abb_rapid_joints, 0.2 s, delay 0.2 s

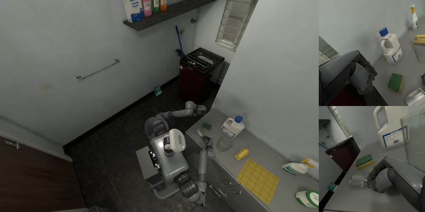R joints 11 24 -45 108 29 -34 67, 502 88 26, -10 84 -52, 99 9 -5, 1, tips 17 36 123, 24 47 121, 6 59 125, -14 43 57. L joints 13 47 -2 134 41 -81 33, 550 242 243, 22 -15 -96, -96 12 -24, 0, tips 23 -44 81, 23 -47 124, 6 -43 75, -13 -40 67. Torso joints 692. Base. Camera -51 -230 1301, 19 58 -79, 91 -40 -8
T_ROB_R: MoveAbsJ [10.8,23.6,-45.4,107.6,29.1,-33.8,66.7], vmax, fine, tool0;
T_ROB_R: g_MoveTo 1.1;
T_ROB_R: Set_thumb [16.7,35.5,123.4];
T_ROB_R: Set_index [23.6,47.4,121.2];
T_ROB_R: Set_middle [5.6,58.8,125.4];
T_ROB_R: Set_ring [-13.5,42.5,57.4];
T_ROB_L: MoveAbsJ [13.4,46.9,-2.1,133.6,41.0,-80.7,33.1], vmax, fine, tool0;
T_ROB_L: g_MoveTo 0.0;
T_ROB_L: Set_thumb [23.4,-43.7,80.8];
T_ROB_L: Set_index [23.5,-47.3,123.9];
T_ROB_L: Set_middle [5.6,-43.5,74.9];
T_ROB_L: Set_ring [-13.1,-40.1,66.7];
Set_torso [692.2];
Set_base [0.0,0.0,0.0];

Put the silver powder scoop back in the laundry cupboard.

T_ROB_R: MoveAbsJ [10.8,23.5,-45.5,107.2,29.0,-33.7,66.6], vmax, fine, tool0;
T_ROB_R: g_MoveTo 0.0;
T_ROB_R: Set_thumb [17.2,38.6,122.4];
T_ROB_R: Set_index [24.5,53.0,123.5];
T_ROB_R: Set_middle [5.6,52.3,122.9];
T_ROB_R: Set_ring [-13.6,41.3,59.6];
T_ROB_L: MoveAbsJ [13.5,46.9,-2.1,133.5,41.0,-80.7,33.1], vmax, fine, tool0;
T_ROB_L: Set_thumb [23.4,-44.2,80.8];
T_ROB_L: Set_index [23.6,-47.2,124.2];
T_ROB_L: Set_middle [5.6,-43.5,74.8];
T_ROB_L: Set_ring [-13.1,-39.9,67.5];
